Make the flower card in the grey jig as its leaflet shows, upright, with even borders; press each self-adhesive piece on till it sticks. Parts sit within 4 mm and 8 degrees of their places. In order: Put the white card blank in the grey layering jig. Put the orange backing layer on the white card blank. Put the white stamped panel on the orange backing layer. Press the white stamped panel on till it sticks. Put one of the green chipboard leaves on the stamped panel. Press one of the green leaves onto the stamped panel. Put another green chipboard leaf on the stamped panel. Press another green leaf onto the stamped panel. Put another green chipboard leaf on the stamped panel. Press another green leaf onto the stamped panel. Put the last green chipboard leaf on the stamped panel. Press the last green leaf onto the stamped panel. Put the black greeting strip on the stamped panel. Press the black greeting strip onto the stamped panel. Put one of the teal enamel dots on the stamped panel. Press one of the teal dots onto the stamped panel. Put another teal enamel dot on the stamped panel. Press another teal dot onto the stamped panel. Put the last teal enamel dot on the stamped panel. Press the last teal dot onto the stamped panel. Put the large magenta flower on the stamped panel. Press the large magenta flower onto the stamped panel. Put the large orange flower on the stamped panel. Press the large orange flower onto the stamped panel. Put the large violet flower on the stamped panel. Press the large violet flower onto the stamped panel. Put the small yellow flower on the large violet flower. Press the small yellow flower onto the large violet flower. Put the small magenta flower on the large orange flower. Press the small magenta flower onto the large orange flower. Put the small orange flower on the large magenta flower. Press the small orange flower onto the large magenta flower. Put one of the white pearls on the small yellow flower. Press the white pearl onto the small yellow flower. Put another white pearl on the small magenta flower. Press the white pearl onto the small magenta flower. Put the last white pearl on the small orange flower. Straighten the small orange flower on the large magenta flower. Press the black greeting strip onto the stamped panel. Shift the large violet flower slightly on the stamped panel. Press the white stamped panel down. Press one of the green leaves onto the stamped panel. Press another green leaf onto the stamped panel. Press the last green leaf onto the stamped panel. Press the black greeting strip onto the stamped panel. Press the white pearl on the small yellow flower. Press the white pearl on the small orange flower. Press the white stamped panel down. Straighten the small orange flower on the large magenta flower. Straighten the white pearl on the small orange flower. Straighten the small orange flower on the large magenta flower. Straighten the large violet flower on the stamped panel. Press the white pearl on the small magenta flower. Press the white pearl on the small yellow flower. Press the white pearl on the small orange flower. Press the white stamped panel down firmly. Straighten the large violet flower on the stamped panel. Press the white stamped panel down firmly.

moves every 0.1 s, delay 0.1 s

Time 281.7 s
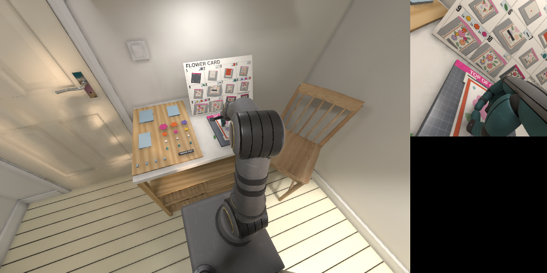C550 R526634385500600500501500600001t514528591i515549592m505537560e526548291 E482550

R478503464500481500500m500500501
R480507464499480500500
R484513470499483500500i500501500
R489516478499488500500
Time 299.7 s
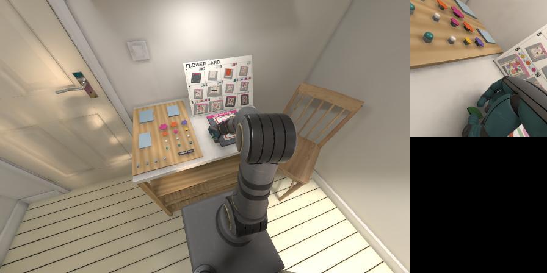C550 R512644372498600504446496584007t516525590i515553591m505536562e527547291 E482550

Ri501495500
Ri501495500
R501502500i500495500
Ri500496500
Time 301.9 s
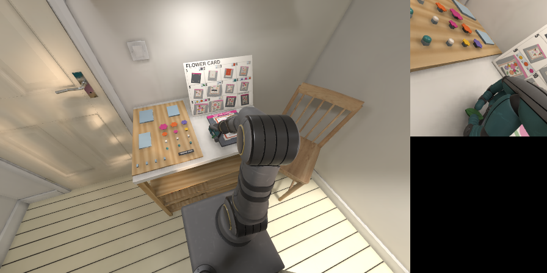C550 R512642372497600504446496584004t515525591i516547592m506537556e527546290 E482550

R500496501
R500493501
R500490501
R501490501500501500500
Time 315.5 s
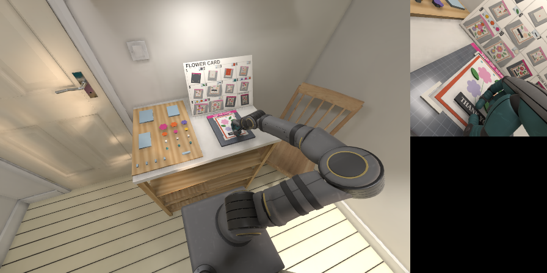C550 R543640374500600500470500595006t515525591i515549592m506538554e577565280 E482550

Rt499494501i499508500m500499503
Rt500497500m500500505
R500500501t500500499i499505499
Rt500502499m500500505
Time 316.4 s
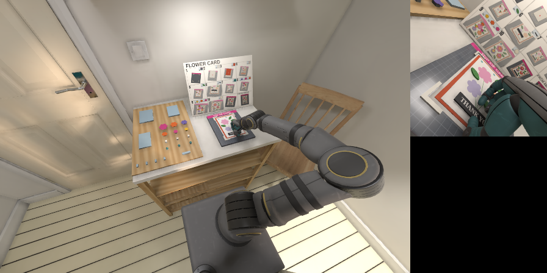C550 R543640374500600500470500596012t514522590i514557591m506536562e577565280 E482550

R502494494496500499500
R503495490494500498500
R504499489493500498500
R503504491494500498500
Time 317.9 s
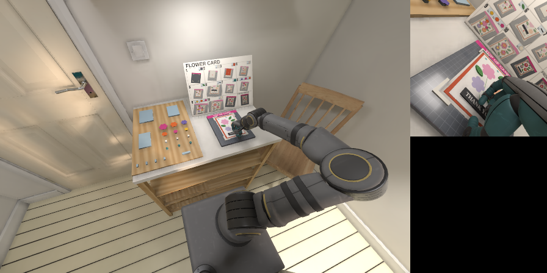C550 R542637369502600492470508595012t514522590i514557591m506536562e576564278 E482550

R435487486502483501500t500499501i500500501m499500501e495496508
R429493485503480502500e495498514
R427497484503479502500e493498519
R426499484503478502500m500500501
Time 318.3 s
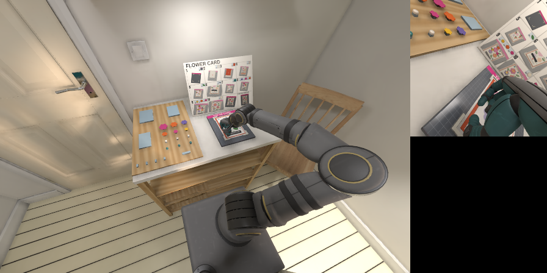C550 R525631366503600494457506590010t514524590i515556591m505536561e574562280 E482550

R425500484503478503500
R426501484503478503500
R426506484502481503500e476495533
R431511485502484502500e470493532
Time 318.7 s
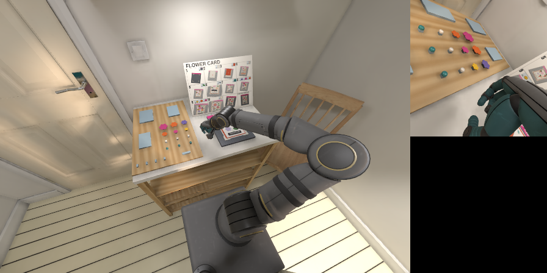C550 R501631361501600498437502577011t514523591i515556592m505536562e570561288 E482550

R450510489
R472506494501494501500
hold
hold
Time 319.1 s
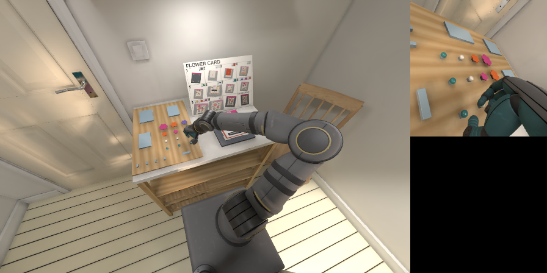C550 R482633359500600500426500568011t514523591i515556592m505536562e561558298 E482550

hold
hold
R500502500500508501500
R501505500501516501500
R501507500502522501500
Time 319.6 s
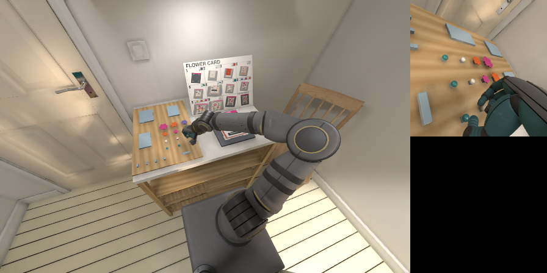C550 R483634357500600500426500567011t514523591i515556592m505536562e561558296 E482550

R501508500502524501500
R501508500502525502500
R502509500502524502500
R502512500501519501500
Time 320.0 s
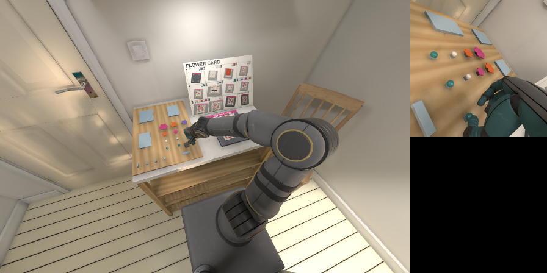C550 R481636359499600502446498584011t514523591i515556592m505536562e544548289 E482550

R502512500501512500500
R501507501501506500500
hold
hold
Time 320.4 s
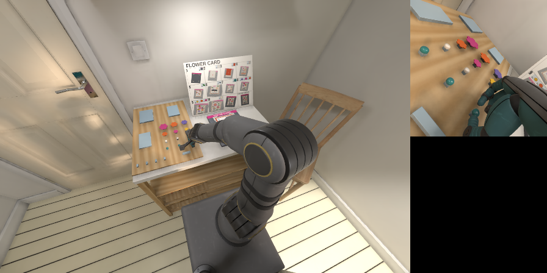C550 R482639359499600503460496592011t514523591i515556592m505536562e529545283 E482550

Rt500503500i500497500
R500500500t500505500i500495500
hold
Ri501495500
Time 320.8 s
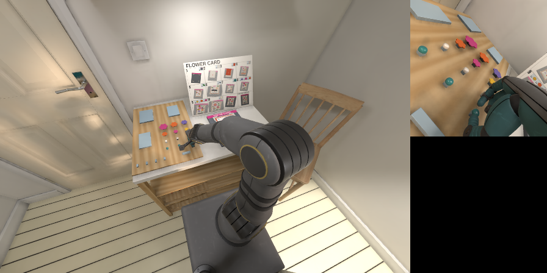C550 R482639359498600504461496592008t514525591i515554592m505536562e528545282 E482550

Rt500497500i500495500
Ri500495500
Ri500495500
Ri501495500
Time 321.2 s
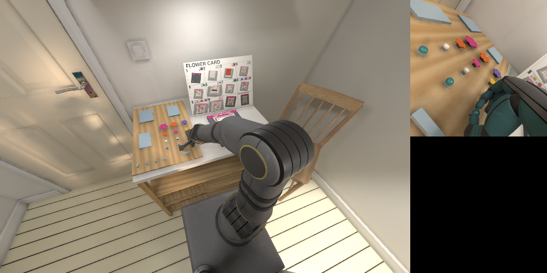C550 R482639359498600504461496592005t514525591i515548592m505536562e528545282 E482550

Ri500499500
Rt501503499i501498498
Rt501504498i501497497m500500497
Rt501504498
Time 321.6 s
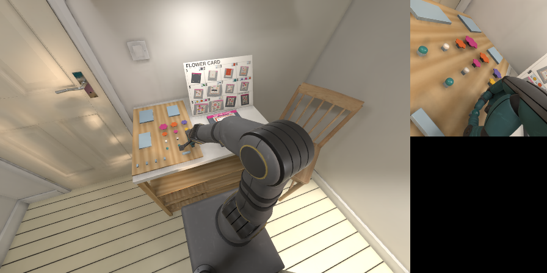C550 R482639359498600504461496592004t514525590i516546592m505536562e528545282 E482550

Rt500502499i500498499
Ri500497499m500500497
Rt500501500
hold
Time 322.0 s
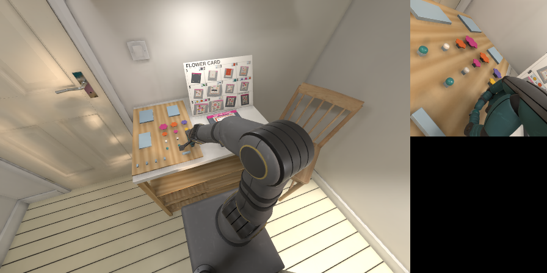C550 R482639359498600504461496592002t515526590i516546591m505536558e528545282 E482550

Rm500501498
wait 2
R500499501
R500497501t500502499i501496498
hold
R501497501t500503499i501495498
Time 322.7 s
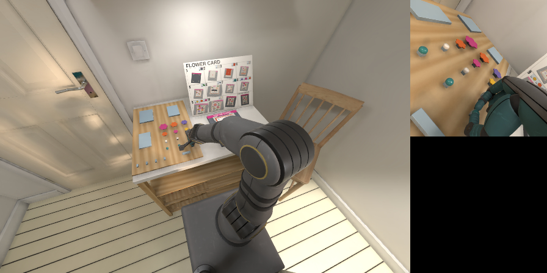C550 R482639359498600504461496592002t515526590i516545592m505537556e528545282 E482550

Rm500500499
hold
hold
hold
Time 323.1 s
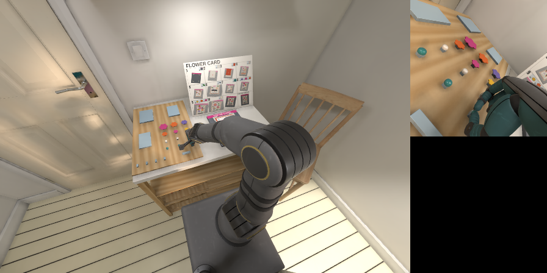C550 R482638359499600504461496592002t515527590i516545592m505537555e528545282 E482550

R502498501
R504494502
R509494504
R516495507500499500500
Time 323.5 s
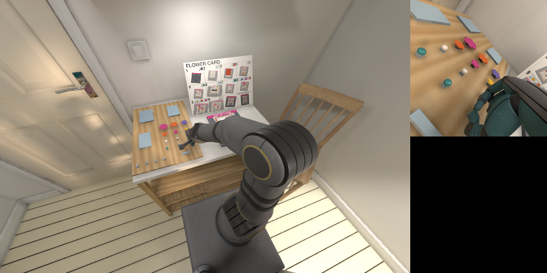C550 R482638359499600504461496592002t515527590i516545592m505537555e529545282 E482550

R527498511500496500500
R535499514500493500500
R542500517500492500500
R544501518500491500500
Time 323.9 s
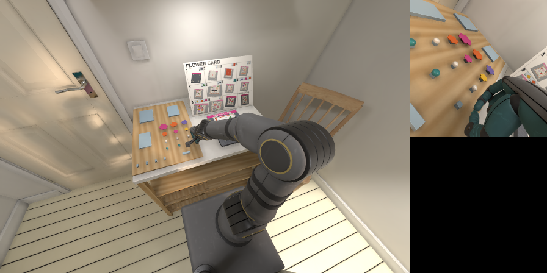C550 R489637362498600504458496591002t515527590i516545592m505537555e539546284 E482550

R545501518500491500500
R545501518500491500500
R546501518500491500500
R545501518500491500500
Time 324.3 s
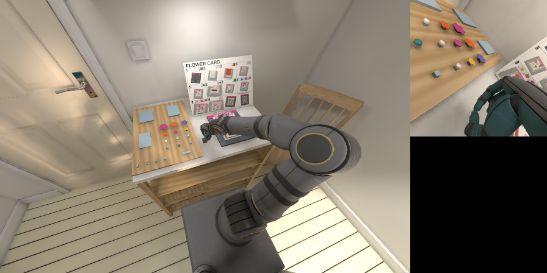C550 R502637368498600504449495586002t515527590i516545592m505537555e559553288 E482550

R545501518500490500500
R545500518500490500500e546548501
R545500517499490500500e539547501
R545500517499491499500e531544501
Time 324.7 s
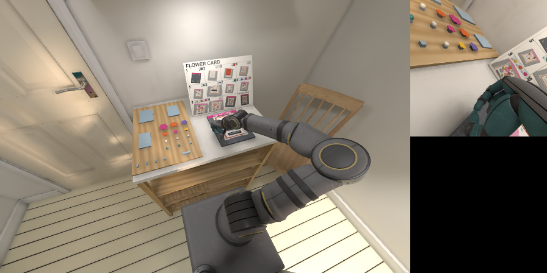C550 R518637371497600504441495580002t515527590i516545592m505537555e578568287 E482550

R545501518500491499500i501495497m500500499e524540502
R544501518500491500500
R544501518500491500500
R544501517500491500500e509525506
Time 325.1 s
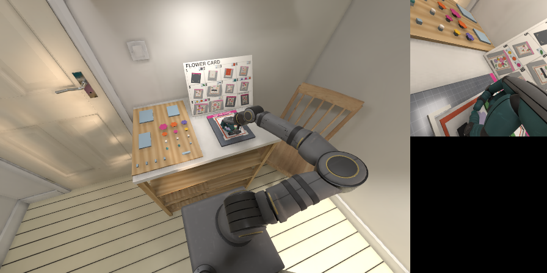C550 R533637376497600503433496574002t515527590i517544592m505537554e587582287 E482550

R540501516500492500500e504514507
R536501514500494500500e500506507
R528502511500496499500e498500506
R520503508e498499505
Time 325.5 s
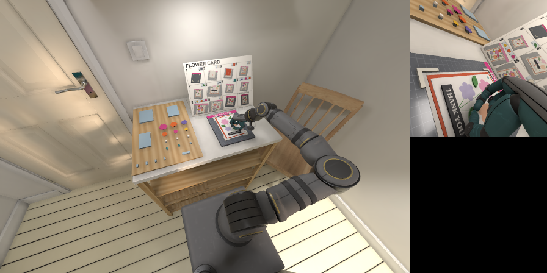C550 R546638381496600503427495568001t515527590i517544592m505537554e589588289 E482550

R511503505e498498503
Re499499502
hold
R501500501
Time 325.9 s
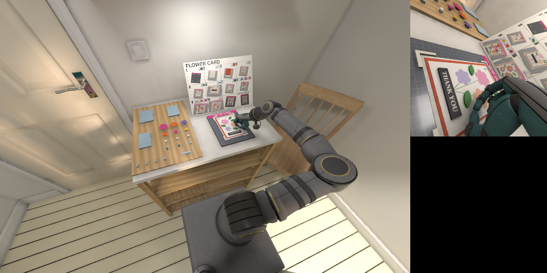C550 R551639383497600503425496566001t515527590i517544592m505537554e588588290 E482550

hold
hold
R499502501
R498503501t500502500i500496497
R498504501t500501500i500499499
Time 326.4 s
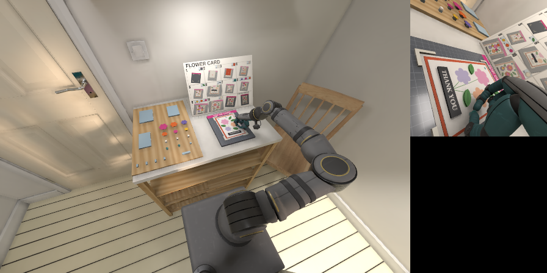C550 R551639383497600503425496566001t515527590i517544592m505537554e588588290 E482550

Rt500499500i500501500
Rt500499500i500502500
Rt500498500i500502500
Rt500497500i500503500
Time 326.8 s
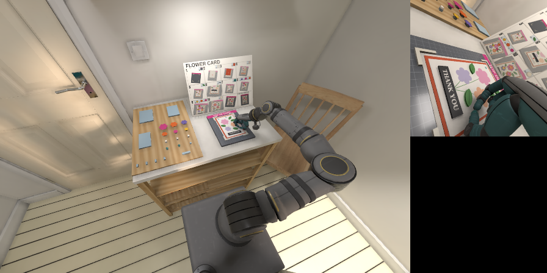C550 R551640384497600503425496566003t515526590i517545592m505537554e588588291 E482550

Rt500494500i500507500m500500501
Rt499494501i498510500m500499504
Rt499497500m500500505
Rt500501500m500500505
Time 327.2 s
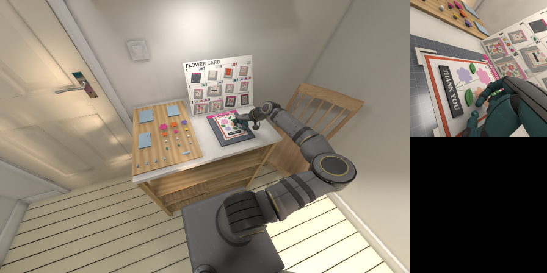C550 R551640384497600503425496566011t515520590i517552592m505537555e588588291 E482550

R500498500t500503500i499501500m500500505
R500493500
R500488500i499500500
R500489500t500501500
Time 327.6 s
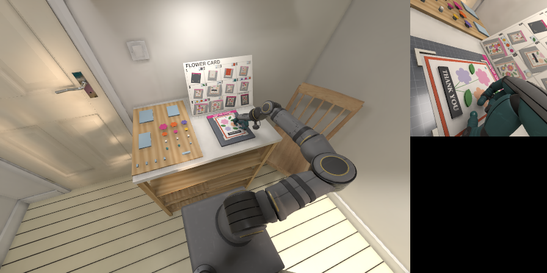C550 R551639384497600503425496566012t514522591i515556592m505536562e588588291 E482550

hold
hold
hold
hold
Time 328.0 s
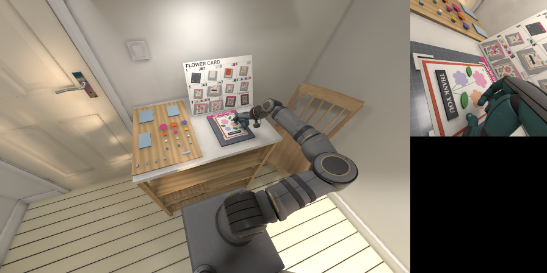C550 R551637383497600503425496566011t514522591i514556592m505536562e588587290 E482550

R504500497497500497500
R509502494493500493500
R510504493492500492500
R509505494493500492500
R505507496
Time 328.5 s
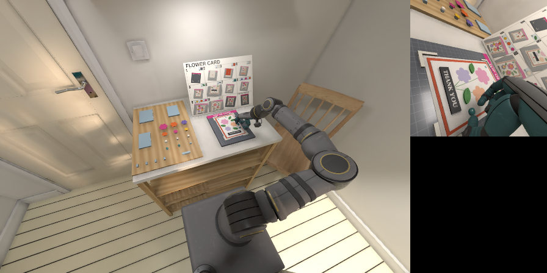C550 R553637382502600498425503566011t514523591i514556592m505536562e587585291 E482550

R503507499
R501506500
hold
hold
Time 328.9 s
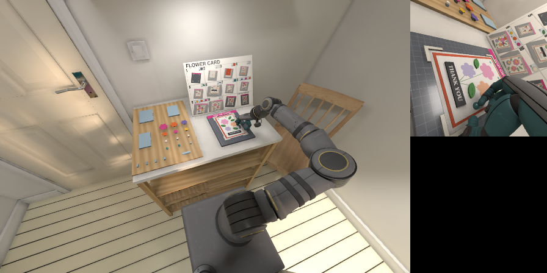C550 R554639381506600495425508566011t514523591i514556591m505536562e586584292 E482550

hold
R496490498
R488478495
R471474490500502500500
R455478485501505500500
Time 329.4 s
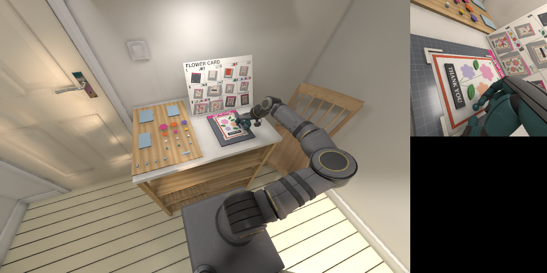C550 R553637380506600494426508566011t514523591i514556592m505537562e586582291 E482550

R443487481501508501500
R437494479501510502500
R434498477501511502500
R433500477502511502500
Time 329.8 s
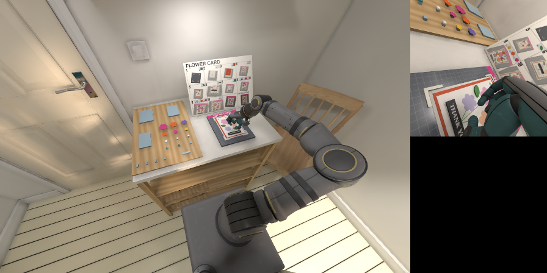C550 R538631375506600495430507571011t514523591i514556592m505537562e581573288 E482550

R433501477502511502500
R434501477502511502500
R434501477501511502500
R434501477501511502500e446465495
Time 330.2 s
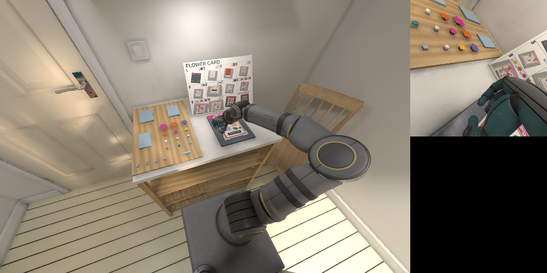C550 R519631369504600497439505579011t514523591i514556592m505537562e570561286 E482550

R434501477501511502500e441468493
R434501478502511502500e436472490
R434501477502511502500
R434502477502511502500
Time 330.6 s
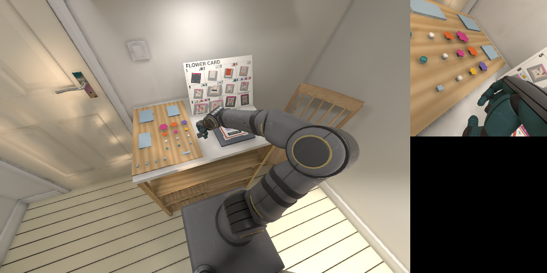C550 R496631361502600498450503586011t514523591i514556592m505537562e552550284 E482550

R435506478501509501500
R439511479501507501500
R456510485
R475507492
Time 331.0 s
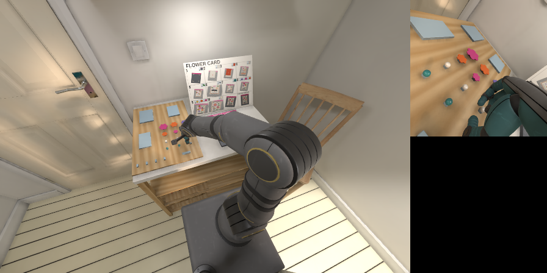C550 R473631357501600499459501591011t514523591i514556592m505537562e527544281 E482550

hold
hold
hold
hold
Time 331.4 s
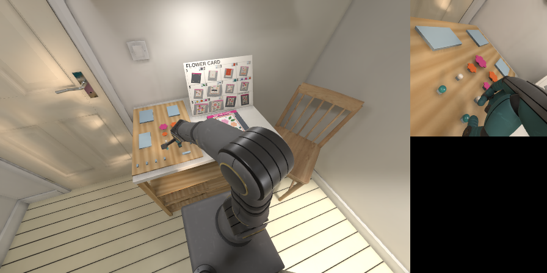C550 R467633355500600500461500592011t514523591i514556592m505537562e519545278 E482550

R502508501502500501500
R503516501504500502500
R503519500
R502516500
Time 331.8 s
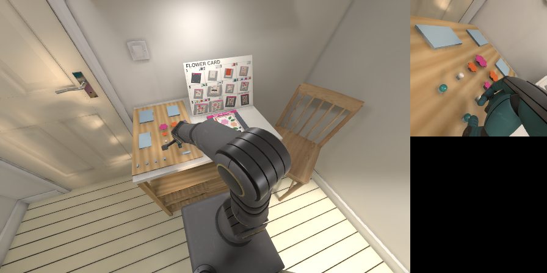C550 R467635355499600502461498592011t514523591i514556592m505537562e517545277 E482550

R501510501
hold
hold
Rt500502500i500497500
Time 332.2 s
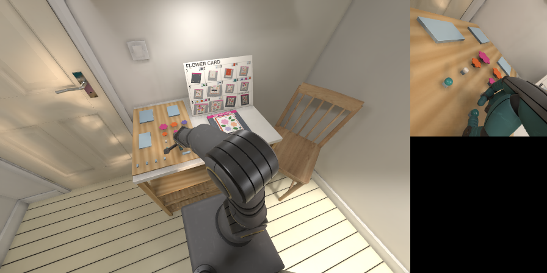C550 R468639355499600504461496592011t514523591i514556592m505537562e514546277 E482550

Rt500505500i500495500
Ri501495500
Ri501494500
Rt500497500i501494500
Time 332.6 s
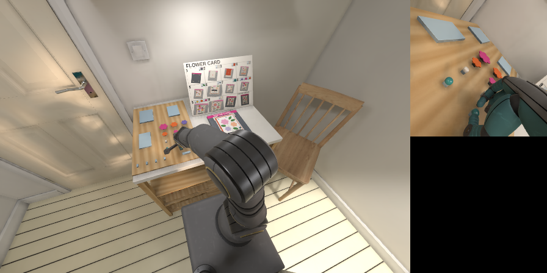C550 R468639355499600504461496592006t514525591i515553592m505536562e513546277 E482550

Ri500495500
Ri500494500
Ri501495499
Rt500503499i500498498
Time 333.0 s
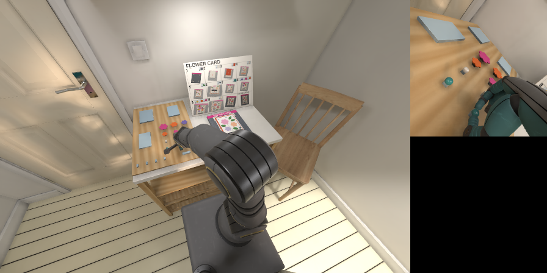C550 R468639355499600504461496592006t514523591i515547592m505536562e513546277 E482550

Rt501505498i501497497m500500497
Rt501506498
Ri501497499
Rt500503499m500500497
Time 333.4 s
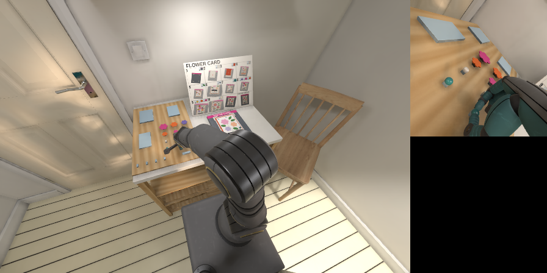C550 R468639355499600504461496592002t515526590i516545591m505537560e513546277 E482550

hold
Ri500496498m500500497
Rm500500497
hold
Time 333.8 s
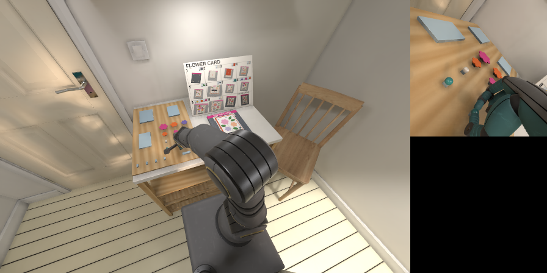C550 R468639355499600504461496592002t515526590i516545592m505537557e513546277 E482550

hold
hold
hold
R501500500
hold
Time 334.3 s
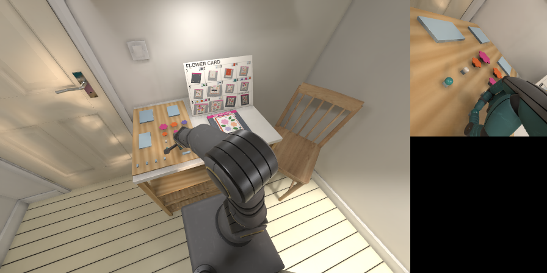C550 R468639355499600504461496592002t515526590i516545592m505537555e513546277 E482550

hold
hold
R501498501
R501496501
hold
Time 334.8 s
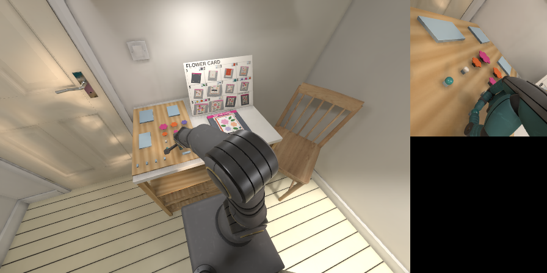C550 R468639355499600504461496592002t515526590i516545592m505537555e514546277 E482550

hold
hold
hold
R500496500
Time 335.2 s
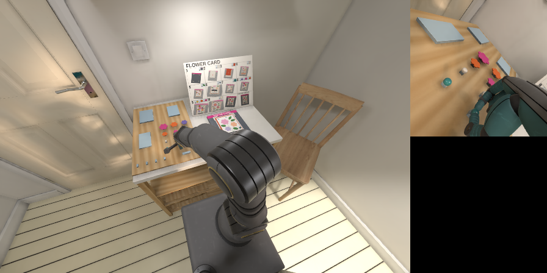C550 R468639355499600504461496592002t515526590i516545592m505537555e514546277 E482550

R501492501
R502490501
R504490503
R509493507501501500500
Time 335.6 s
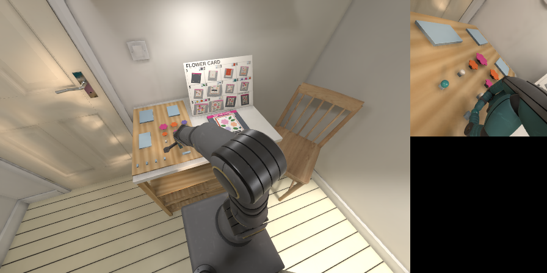C550 R468636355498600504461496592002t515526590i516545592m505537555e516545277 E482550

R516496513
R526498522
R536499530500501500500
R543499536500502500500
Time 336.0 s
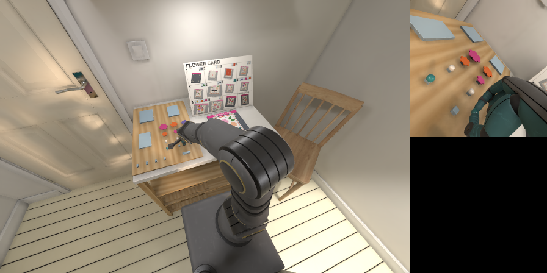C550 R473635359499600504462495592002t515526590i516545592m505537555e519545278 E482550

R546499539
R547499540500502500500
R548500540
R548500540500502501500
